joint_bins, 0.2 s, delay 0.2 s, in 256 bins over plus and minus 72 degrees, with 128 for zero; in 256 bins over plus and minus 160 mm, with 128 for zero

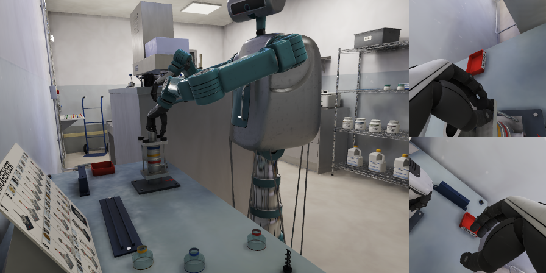R joints 67 60 -53 133 59 -92 59, 418 -231 343, 0 0 -100, 100 8 0, 38, tips 14 20 124, 24 73 125, 7 73 125. L joints 72 12 -84 94 46 -65 43, 457 -75 207, 0 1 -100, -74 68 0, 16, tips 16 -31 124, 24 -63 125, 6 -61 125. Torso joints 450. Base. Camera 490 1068 393, -20 -96 -18, -98 21 -3

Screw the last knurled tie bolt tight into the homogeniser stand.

128 128 128 128 128 128 128 101 128 128 128 128 128 128 128 128 128 128 124 132 112 161 124 72 39 127 143 133 129 119 131 128 120 131 128 128 128 128
